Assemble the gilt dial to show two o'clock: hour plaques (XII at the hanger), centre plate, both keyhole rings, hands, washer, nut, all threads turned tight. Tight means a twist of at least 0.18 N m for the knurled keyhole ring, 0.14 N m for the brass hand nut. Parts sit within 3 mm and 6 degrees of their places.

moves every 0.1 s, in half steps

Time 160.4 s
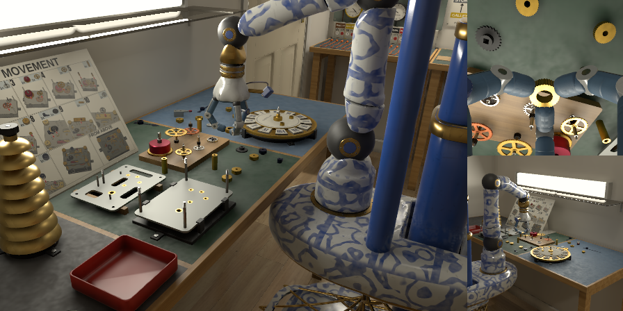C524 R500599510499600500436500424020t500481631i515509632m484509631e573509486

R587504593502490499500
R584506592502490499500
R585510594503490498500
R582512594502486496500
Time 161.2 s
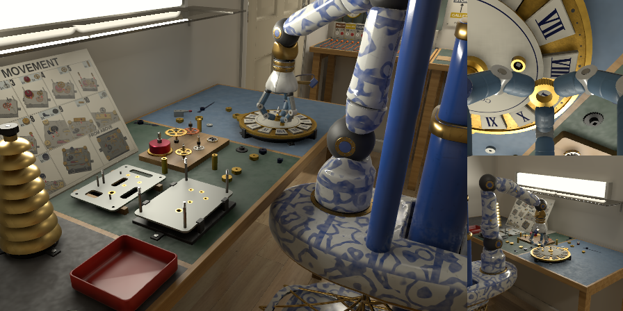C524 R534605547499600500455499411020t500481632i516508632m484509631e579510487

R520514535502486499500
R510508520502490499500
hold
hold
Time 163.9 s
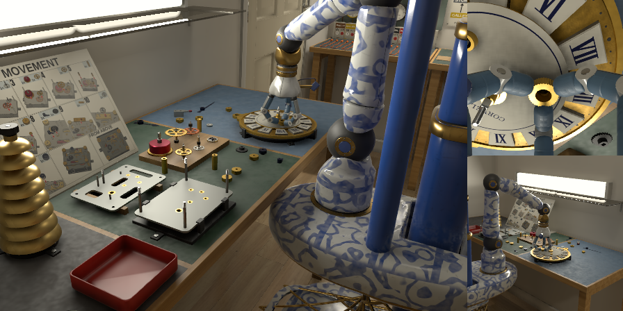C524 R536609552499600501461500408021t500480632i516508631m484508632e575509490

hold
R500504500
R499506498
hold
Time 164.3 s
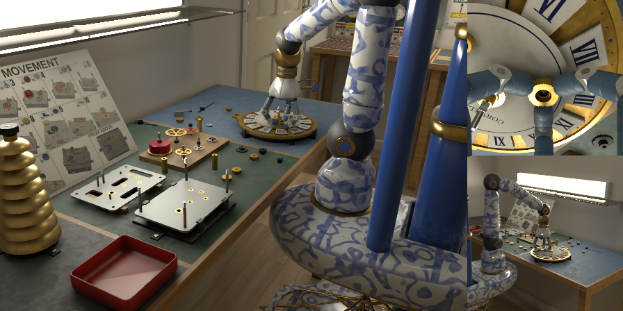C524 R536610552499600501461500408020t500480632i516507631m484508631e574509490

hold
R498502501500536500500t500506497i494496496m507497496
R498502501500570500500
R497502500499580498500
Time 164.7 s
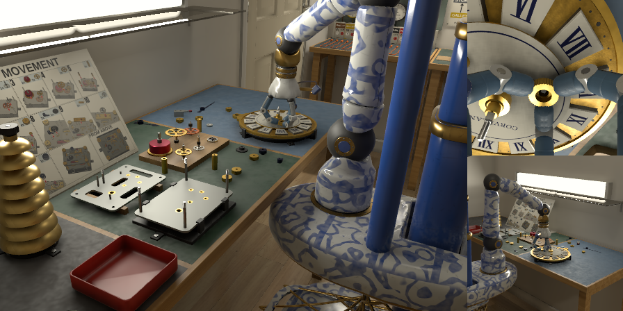C524 R536610552500600501433500426021t500480632i516507631m484508631e574509490

R497502500500582500500
R497502500500582500500
R498502501498576501500
R497498500500548500500
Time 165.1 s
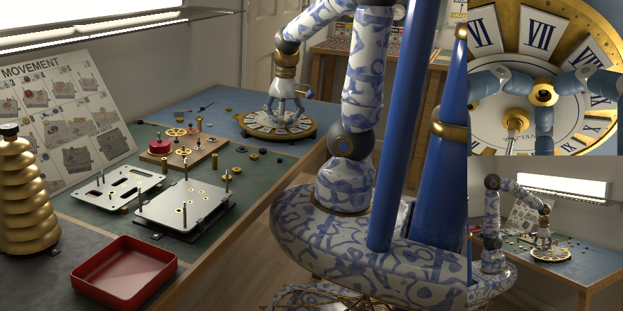C524 R536610552500600501403500474021t500480632i516507631m484508631e573509490

R497496500500516500500
R497496500
hold
hold
R500488500498488504500t500503498i496498498m503498498
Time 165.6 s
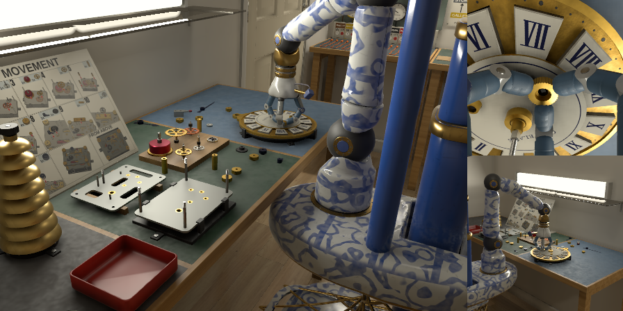C524 R536610552500600500403500477021t500480632i516507631m484508631e573509490

R497482500497476510500t500500499i499500500m501500500
R492482496494474516500t500499500i501501500m499501500
R488490494493474517500t500498500i503501500m498501500
R491502491495484511500t500500499i503502500m497502500
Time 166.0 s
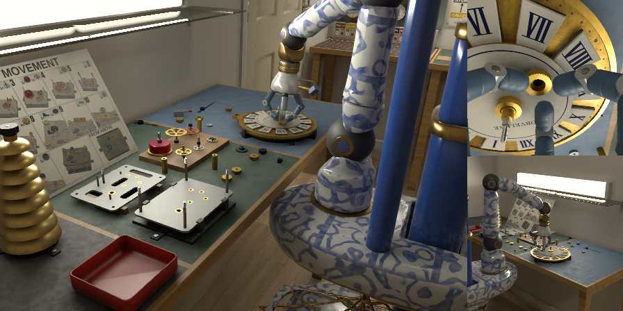C524 R534606551490599496409489460025t500475634i517507631m484508631e575509489

R496512488i502501500m498501500
R494510482t500504498
R488506477498500501500t500505498
R482506478t500508498
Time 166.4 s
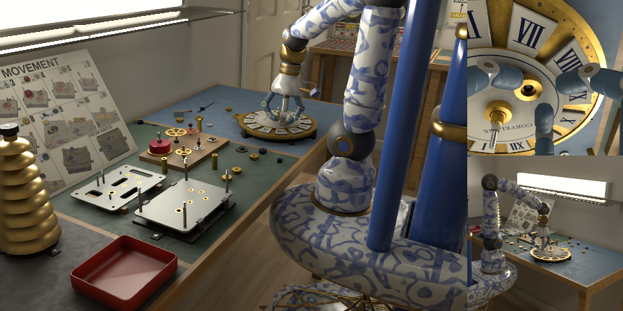C524 R534607548489599495410488458031t500470634i518508631m482509631e577509488

R475506486t500511497
R467506499t500512496
R467504512t500512496
R471504525
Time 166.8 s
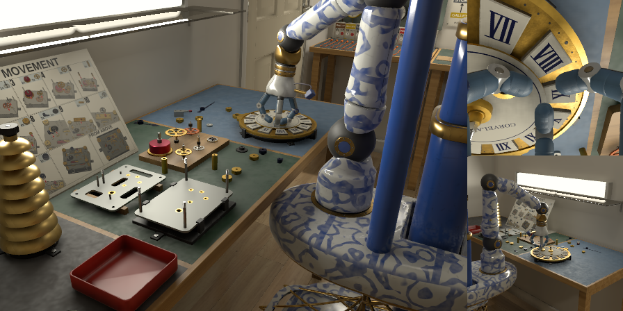C524 R529608547489599495410488459023t500481630i518508631m482509631e575509489

R488504524
R501502522t500499502
R508502521t500497503
R516502516t500495503
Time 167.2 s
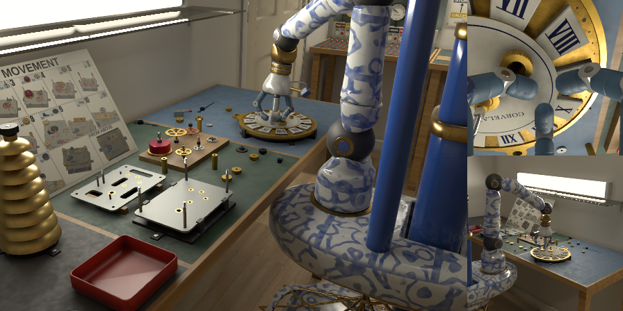C524 R528608552489599495410487458021t500484630i518508631m482509631e571509492

R521502509t500494503
R526502499t500491504
R529502489t500488505
R522500482t500487506
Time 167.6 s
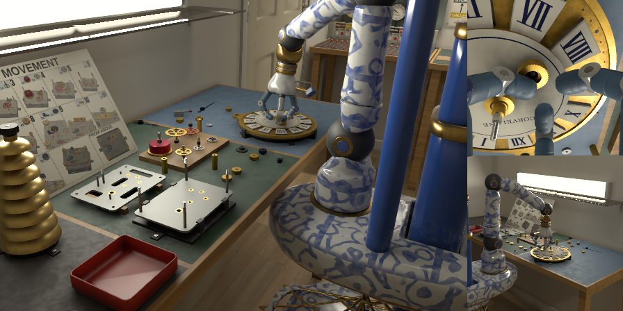C524 R532608552488599495410487458023t500482630i518508631m482509631e573509491

R509504479t500489505
R501506477t500490505
R492506479t500491505
R486508483t500493505
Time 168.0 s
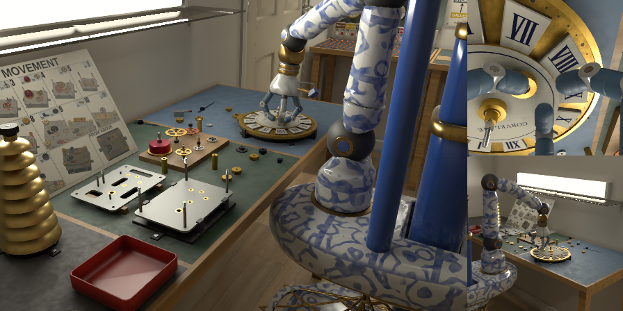C524 R532607548488599495410487457027t500475631i518508631m482509631e577509488

R480508490t500495505
R477510499t500497505
R478510511t500498505
R484510519t500498505
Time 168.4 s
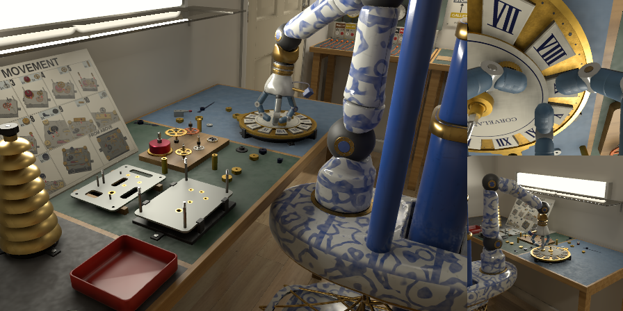C524 R529607547489599495410488458028t500474632i518508631m482509631e574509489

R492510523t500498505
R504510522
R511510519t500497505
R517510513
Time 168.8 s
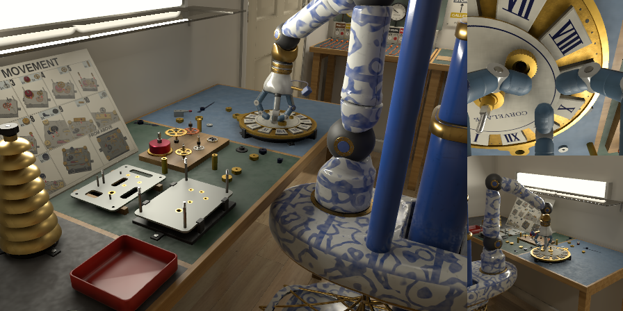C524 R529607552489599495410488458025t500479632i518508631m482509631e571509491

R521508505
R521508495t500492505
R519508486t500491505
R514508478t500490505
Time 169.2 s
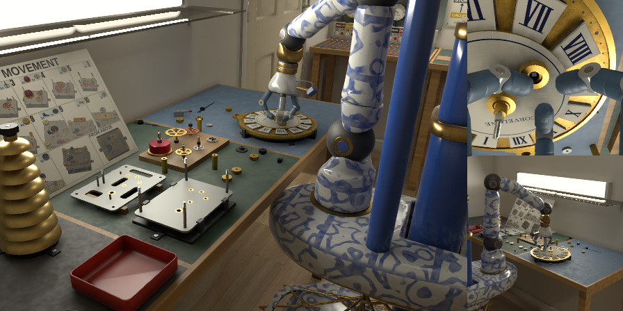C524 R532607552488599495410487457024t500479632i518508631m482509631e574509490

R504510475
R495510476t500491505
R488510479
R481510487t500493505
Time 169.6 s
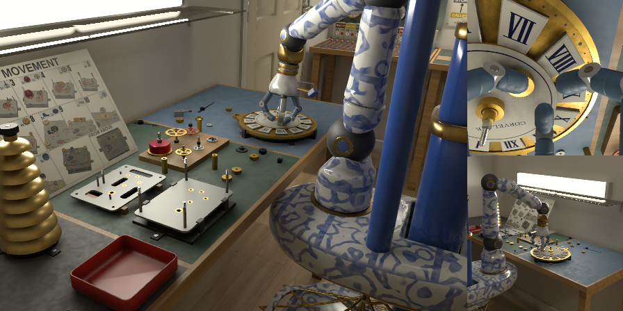C524 R532607548489599495410488457028t500475632i518508631m482509631e577509488

R476510495t500495505
R477512506t500497505
R482512516t500498504
R490512520t500498504
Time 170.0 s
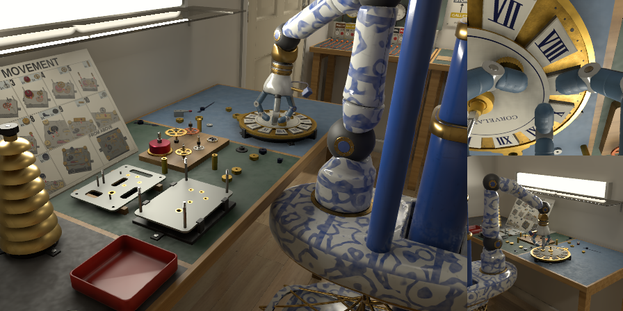C524 R528607549489599495410488458028t500475633i518508631m482509631e573509490

R498512521
R508512521t500498504
R514510517
R519510506
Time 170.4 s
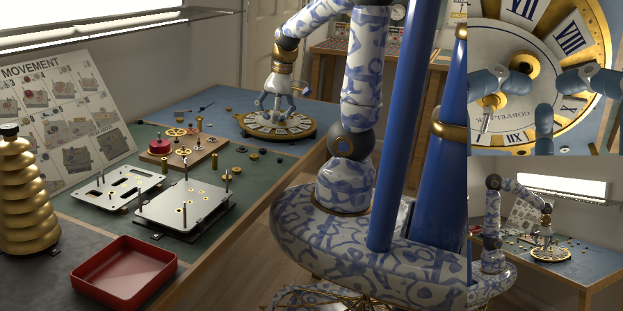C524 R529607552489599495410488458024t500479632i518508631m482509631e571509492

R522508499t500493505
R522508489t500491506
R516508481
R508508477t500491505
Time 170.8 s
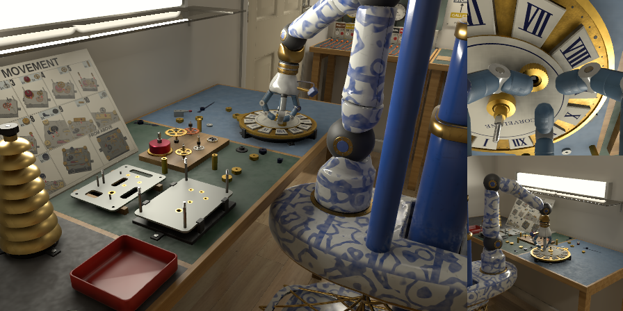C524 R533607552488599495410487457024t500480632i518508631m482509631e574509490

R500510476t500491505
R489510478t500491505
R483510483
R479510491
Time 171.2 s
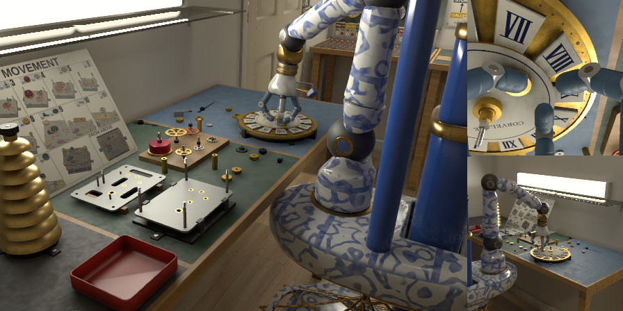C524 R531607547489599495410488458028t500474633i518508631m482509631e576509488

R477512499
R479512512t500498504
R487512519t500498504
R496512522t500498504
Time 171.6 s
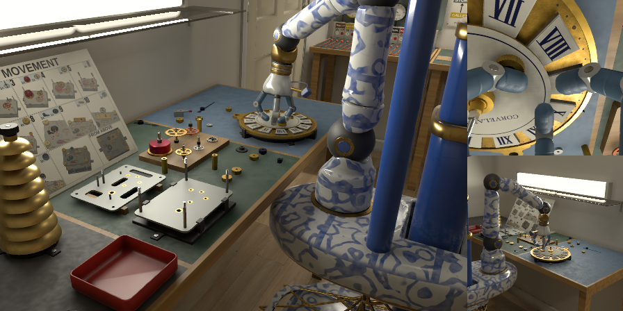C524 R528607549489599495410488458027t500475633i518508631m482509631e573509490

R504510522
R510510517t500497505
R517510510
R521508502t500494505
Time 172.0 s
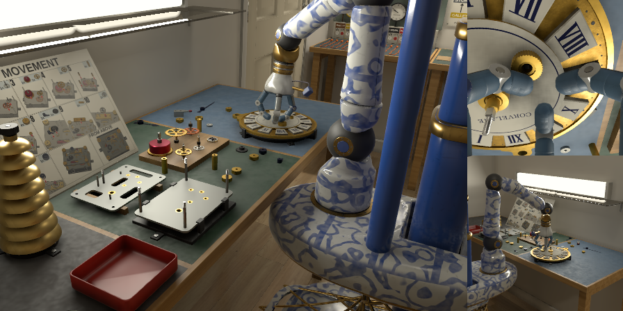C524 R530608553489599495410488458024t500481632i518508631m482509631e571509491

R523508494t500491505
R518508484
R511508477t500490505
R502510476
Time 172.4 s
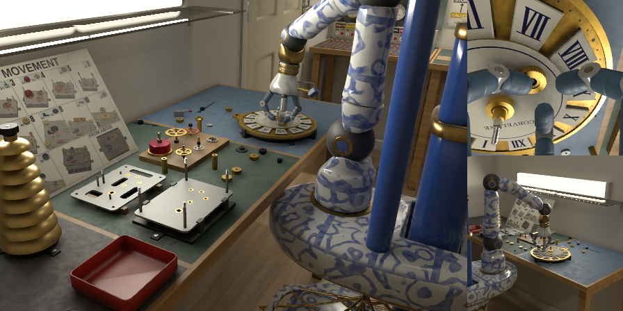C524 R533608550488599495410487458025t500478632i518508631m482509631e575509489

R494510477t500491505
R486510481
R481510487
R478506496t500496504
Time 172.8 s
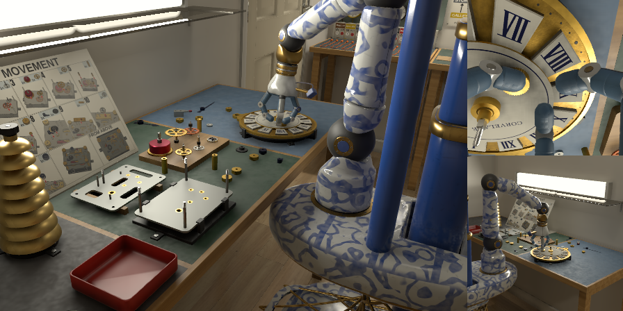C524 R531607547489599495410488457029t500473633i518508631m482509631e576509488

R479504505498496501500t500499504
R501502514504470499500t500501503
R523502518508442497500t500502502
R534504520510430493500t500501501
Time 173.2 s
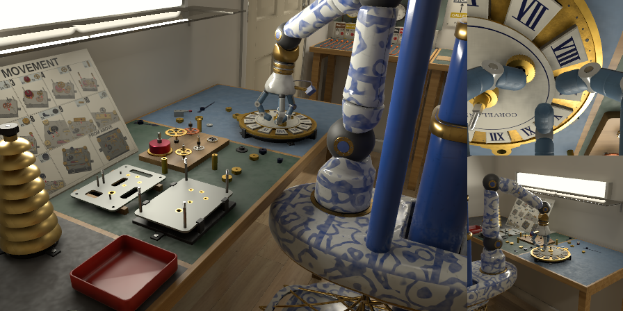C524 R530607549491600496418490443028t500473635i518508631m482509631e574509489

R533506518509430491500t500501500
R520514510507438490500t500501500
R505520504506454491500t500502498i501501500m499501500
R500512500504474495500i501502501m499501501
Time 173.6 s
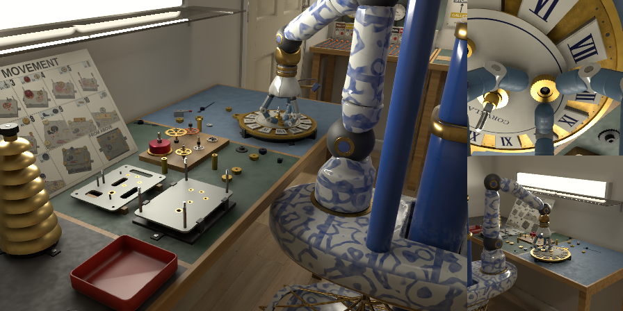C524 R536610552500600499458499409027t500476635i519508631m482509631e573509491

Ri501502501m499501501
Rt500501499
R500500500500500500500
Ri500501500
Rt500503500i498500501m502499501
Rt500505500i496499501m504498501
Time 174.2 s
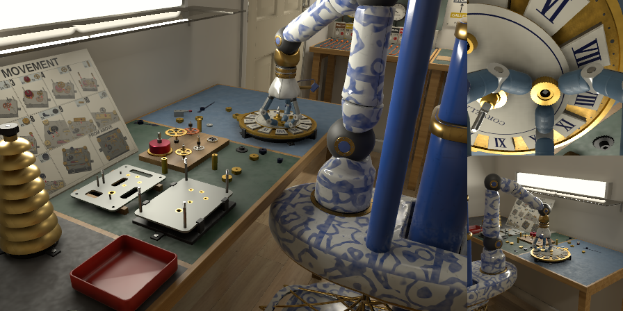C524 R536610552500600500461500408026t500479633i519510633m482510633e573509491

Rt500505500i496498500m504498500
Rt500499500i498499500m505498500
Rt500503498i495497497m505497497
Rt500509493i487492490m513493490
Rt500515490i481489484m518490484
Rt500511493i485491489m515492489
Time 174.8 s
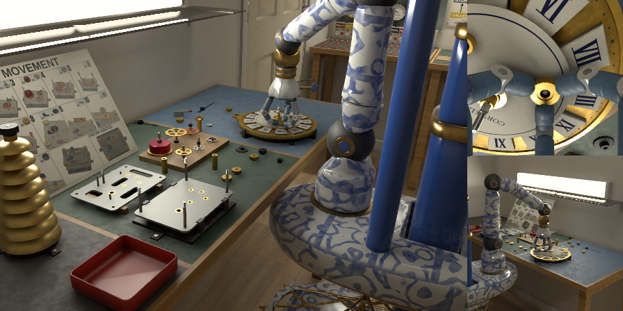C524 R536610552500600500461500408020t500482632i516509632m485508632e573509491

R500500500500502500500t500512493i483490488m517491488
R500500500500514500500t500513491i482489485m518490485
R500500500500528500500t500515490i480488483m520489483
R500500500500534500500
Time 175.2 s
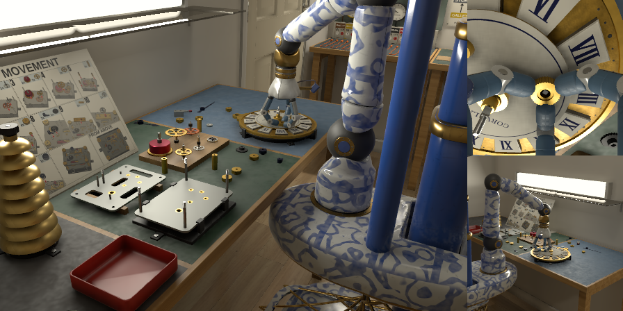C524 R536610552500600500451500413020t500482632i517508632m486509632e573509491

R500498500500536500500
R500498500500536500500i478491483m517487484
R502498499500534500500
R502498499500528500500
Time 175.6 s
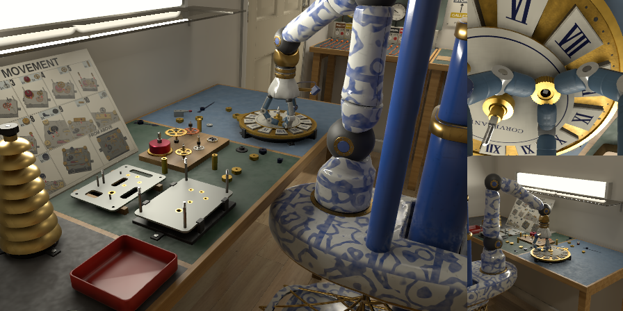C524 R536610552501600500430501428020t500482632i518507632m487510632e572509491

R500500500500500500500
hold
hold
hold
Ri478491483m518486483
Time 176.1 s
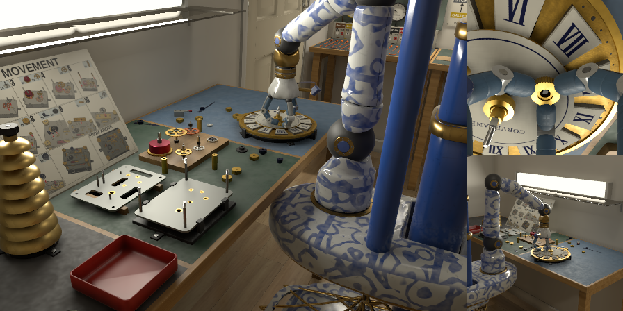C524 R536610552501600500430501428020t500482632i517508632m486509632e572509491

hold
R500500500500506500500
R500500500500516500500
R500500500500516500500
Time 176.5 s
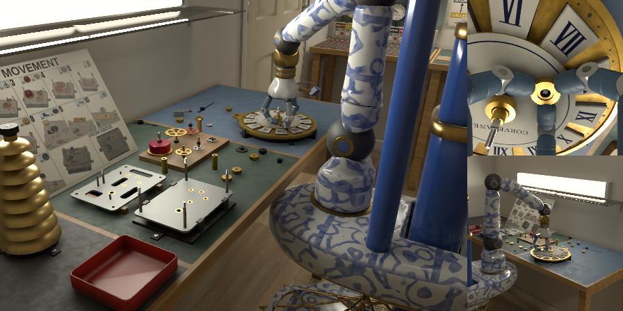C524 R536610552501600500425501433020t500482632i517507632m486509632e572509491

Ri477493483m517485483
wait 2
Rt500511493i483494489m513490489
Rt500503498i494498497m504496497
Rt500499500i500500501m499500500
Rt500498500i501501500m499501500
Rt500498500i501501500m498501500
Rt500498500i502501500m498501500
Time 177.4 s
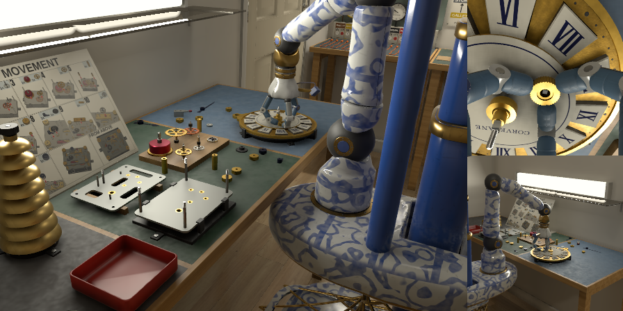C524 R536610552501600500424501435024t500479632i519508633m484511632e572509491

Rt500497500i502502500m498501500
Rt500499500
hold
Ri501500500
R500498500
hold
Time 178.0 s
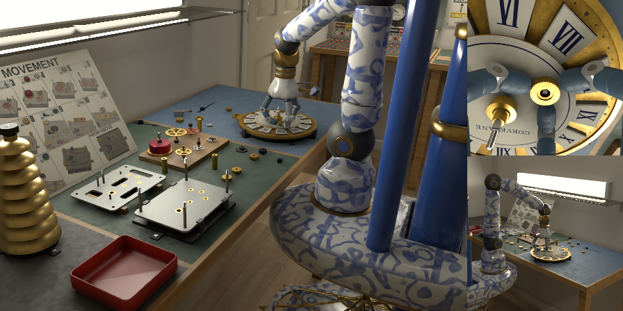C524 R536610552501600500424501435028t500478632i521509633m483512632e572509491

R497496500500502500500i499501500m498501500
R492484499500508500500t500499500m498500500
R482472498501518502500i499502500m498500500
R462466498502538503500
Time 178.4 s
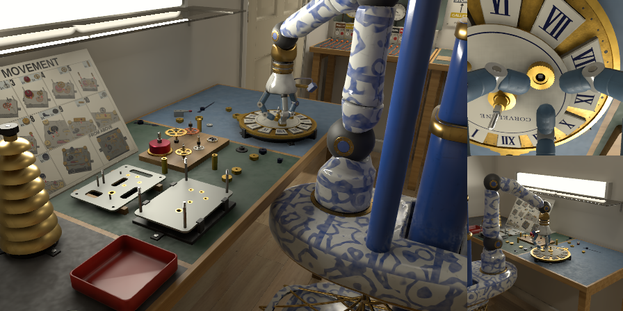C524 R532606552500600501417501444029t500477632i520511633m481512632e573509490

R441468503502554503500m499500500
R427474515504560505500
R420482526503562508500
R416492538501560509500
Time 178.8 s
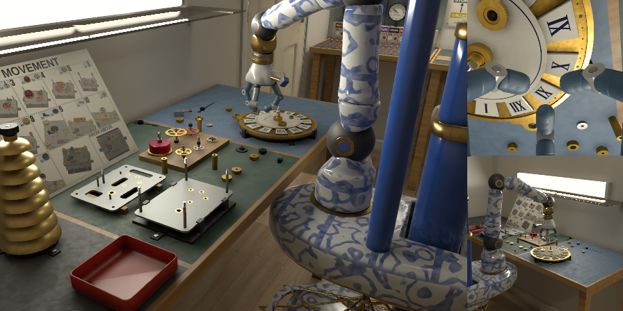C524 R518601556498600504402499481030t500477632i520511633m480512633e566509493

R413504548500556510500
R413514553500552510500
R415518556500550510500
R416522561500548510500
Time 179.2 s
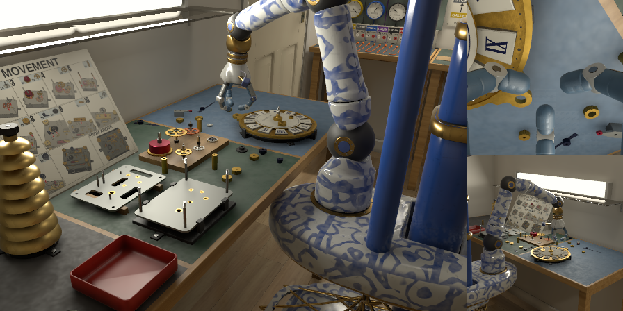C524 R497604569494600505404493527030t500477632i520511633m480512633e549513503

R417528560501548512500
R419532558501548512500
R423532558499546513500
R434528552498542511500
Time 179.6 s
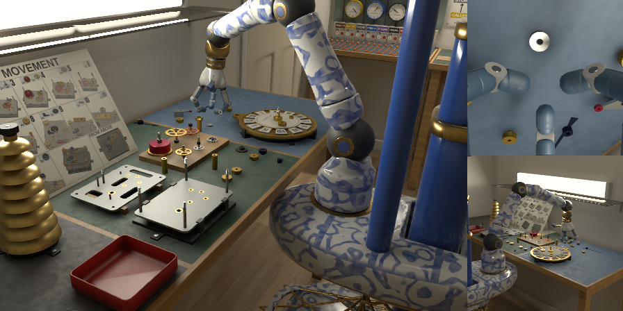C524 R479610581489599507420487559030t500477632i520511633m480512633e533521513

R448524540500538510500
R464518528500530510500
R477512519500522507500
hold
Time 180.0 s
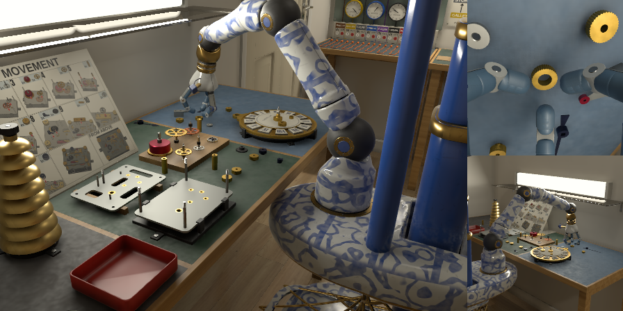C524 R472614587486599509434484574030t500477632i520511633m480512633e525527518

R497502502
hold
hold
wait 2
R503498500
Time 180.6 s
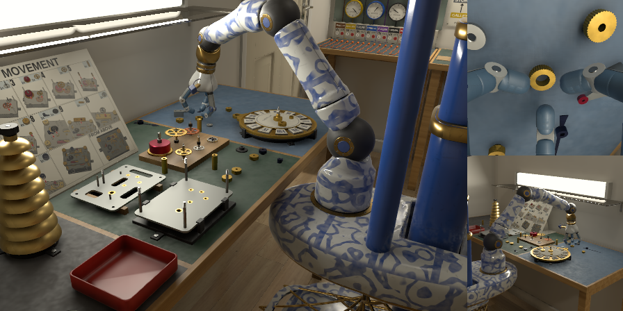C524 R471614587485598509435483574030t500477632i520511633m480512633e525528518

hold
hold
hold
R500502500499500498500
R498506501495500494500
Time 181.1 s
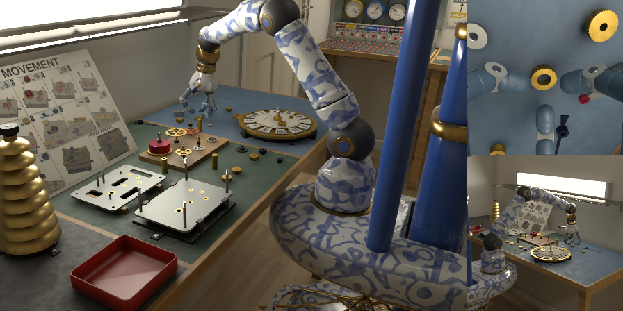C524 R472614587486599509435484574030t500477632i520511633m480512633e525528518

R497508500492500489500
R497510500489500485500
R497512500489502485500
R497512502492500486500
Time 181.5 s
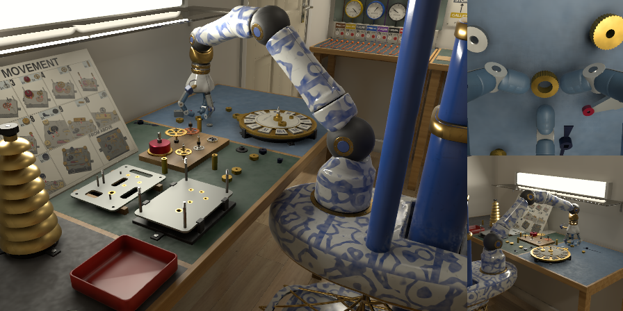C524 R471617587497600501434497575030t500477632i520511633m480512633e520533522

R498510501496500491500
R500510500498500497500
R500508500
R500510500
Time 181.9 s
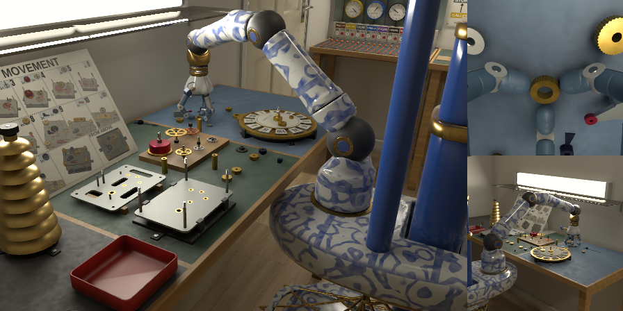C524 R471619587500600500434500575030t500477632i520511633m480512633e518536523

R500510500
R500508500
R500500500
Rt500500501
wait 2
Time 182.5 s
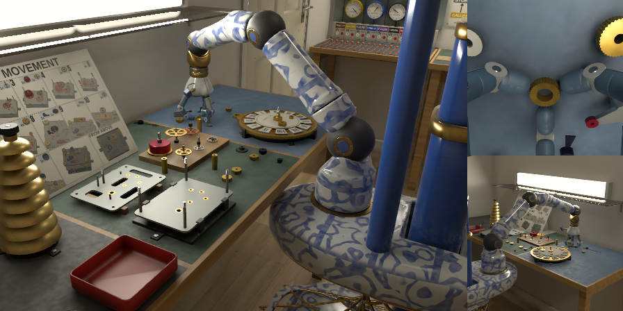C524 R471619587500600500434500575030t500477633i520511632m480512632e518536524

hold
hold
R500498500
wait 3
Rt500505500i496498500m504498500
hold
Rt500505500i496498500m504497500
Rt500501500i498499500m504497500
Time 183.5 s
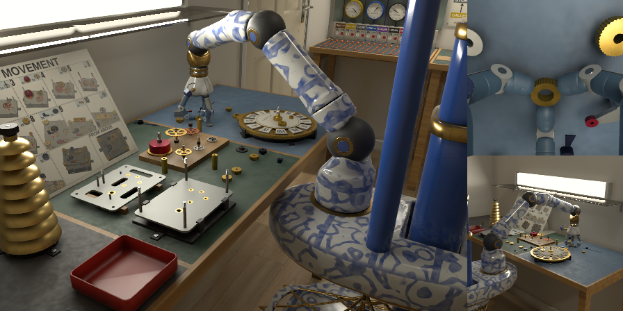C524 R471619587500600500434500575023t500481633i517510633m483510633e518536523

Rt500500499i498499499m502499499
Rt500503497i495496496m505497496
Rt500504497i493496496m506497496
hold
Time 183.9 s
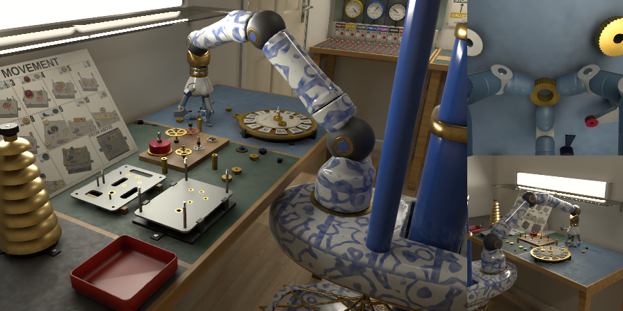C524 R471619587500600500434500575021t500481632i516509632m484509632e518536523

R509496499i494497497m505497497
R527490500500502503500i495497497
R552480497501504504500
R574470493500508503500
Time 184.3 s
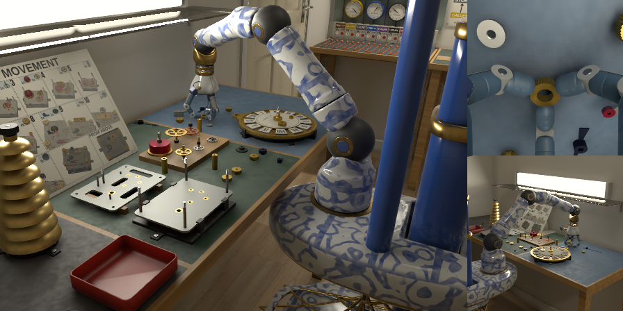C524 R477617587498600500435499576021t500481632i516509632m484509632e522532522

R591458489497510500500i494496496m506497496
R597450484498510497500t500505498i493496496m507496496
R602448481498512497500t500506497i492495495m507496495
R608448479498514497500
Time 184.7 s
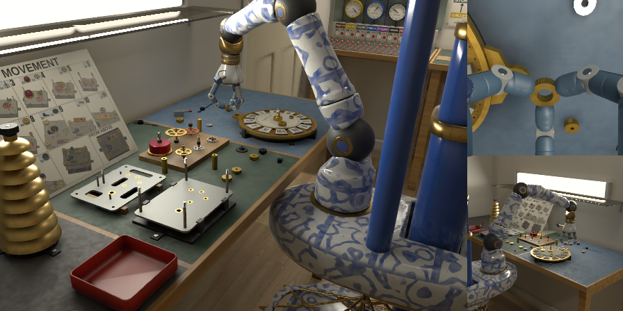C524 R499607583498600499442500581020t500482632i516509632m485509632e536521515

R611452477496514495500
R616458473498514497500m507496496
R617472470498518497500
R616488466499520496500
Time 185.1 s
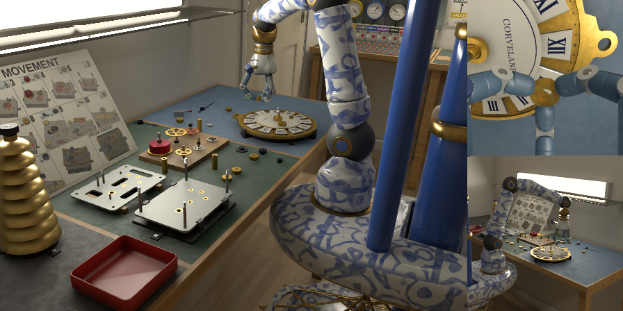C524 R524599577499600498452501588020t500482632i516509632m485509631e552513505

R602506464500522497500
R580524464500522497500
R558532471500518497500
R539532479502514499500
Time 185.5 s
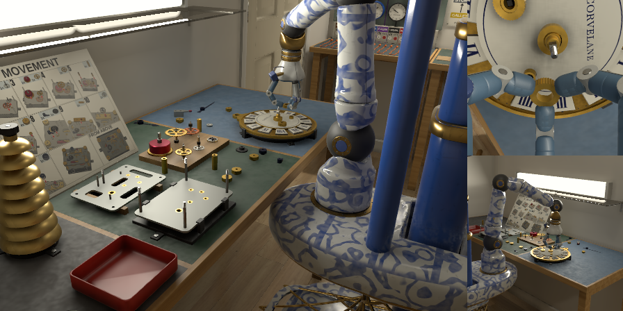C524 R541602570499600499464501593020t500482632i516509632m485509631e564510497

R521522488502510499500
hold
R500500500
hold
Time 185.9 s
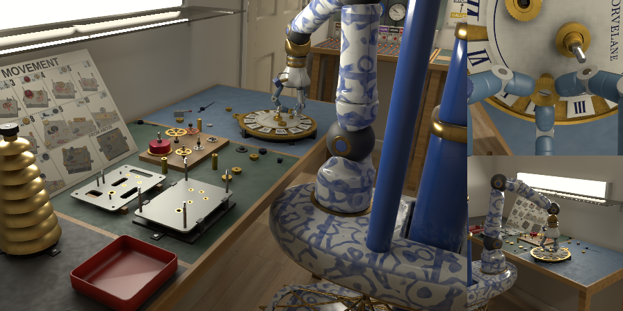C524 R545606568500600500470500595020t500482632i516509632m485509631e566509496

hold
R500502500
R500506500
R500510503
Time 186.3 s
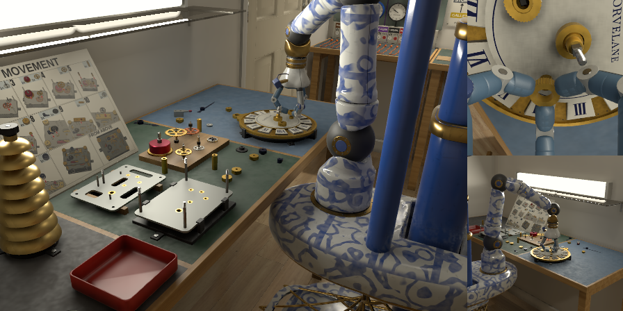C524 R545606568500600500470500595020t500482632i516509632m485509631e566510497

R500512503
R501510502
R500508500
R500508500
